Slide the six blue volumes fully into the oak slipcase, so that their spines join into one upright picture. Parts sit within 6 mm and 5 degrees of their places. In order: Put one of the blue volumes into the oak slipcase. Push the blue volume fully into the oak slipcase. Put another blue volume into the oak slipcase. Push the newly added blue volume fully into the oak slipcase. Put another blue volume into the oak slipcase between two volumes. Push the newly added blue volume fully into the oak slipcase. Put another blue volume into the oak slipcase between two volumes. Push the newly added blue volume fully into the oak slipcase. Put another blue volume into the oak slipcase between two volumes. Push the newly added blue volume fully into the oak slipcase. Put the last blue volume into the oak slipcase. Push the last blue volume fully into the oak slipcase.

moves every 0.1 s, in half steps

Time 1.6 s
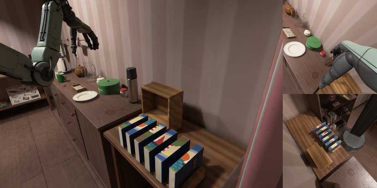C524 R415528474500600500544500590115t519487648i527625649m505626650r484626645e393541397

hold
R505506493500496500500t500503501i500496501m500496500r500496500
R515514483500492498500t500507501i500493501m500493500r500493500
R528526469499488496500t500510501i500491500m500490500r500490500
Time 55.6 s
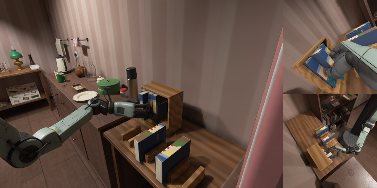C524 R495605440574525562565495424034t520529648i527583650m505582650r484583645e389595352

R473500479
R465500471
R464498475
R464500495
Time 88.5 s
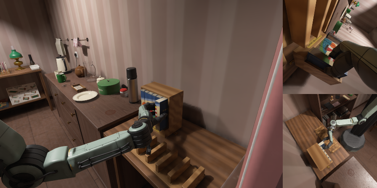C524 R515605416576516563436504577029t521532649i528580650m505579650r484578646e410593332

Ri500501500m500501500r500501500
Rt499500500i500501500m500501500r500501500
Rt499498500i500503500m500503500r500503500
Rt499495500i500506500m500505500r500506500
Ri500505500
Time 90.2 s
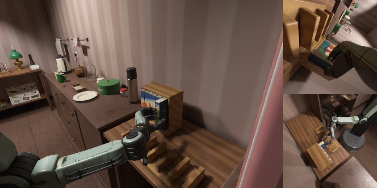C524 R512605404576516563436504576037t520528649i527584650m505584650r484585646e404596328

R523500519
R527500521498500500500
R529502522m500501500
R529502522
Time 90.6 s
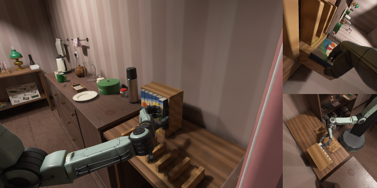C524 R517605408576516563435505576037t520528649i527584650m505584649r484585646e410594330

R525500521
R519498518m500501501
R510500510
hold
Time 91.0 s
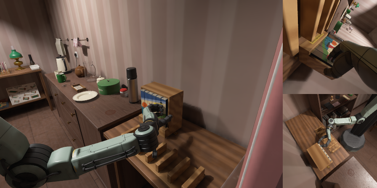C524 R520604411576516563435505576037t520528649i527584650m505583649r484585646e414592331

Rm500502501
hold
R500500500m500502501
R490500490
R475498479
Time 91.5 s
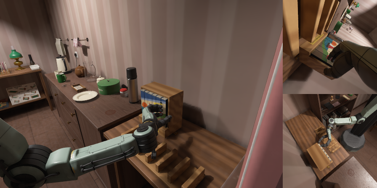C524 R518604410576516563436505576038t520528649i527584650m505585650r484585646e413592331

R456490465
R443480455m500499500
R440474450
R444472453
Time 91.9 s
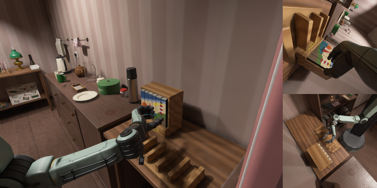C524 R506600400576516563436505576037t520528649i527584650m505584650r484585646e401597326

R456478465
R471486478
R486494489
hold
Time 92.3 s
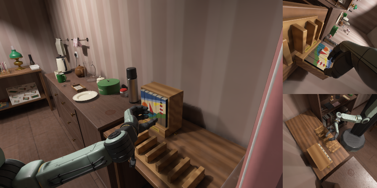C524 R501597395576516563436505577037t520528649i527584650m505584650r484585646e395599324

hold
hold
hold
hold
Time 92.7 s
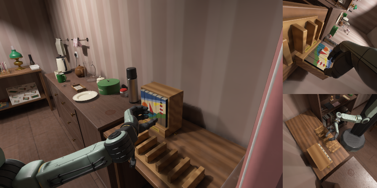C524 R501597395576516563436505576037t520528649i527584650m505584650r484585646e395599324

hold
hold
hold
hold
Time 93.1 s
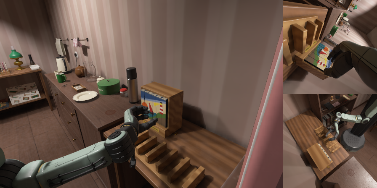C524 R501597395576516563436505576037t520528649i527584650m505584650r484585646e395599324

done
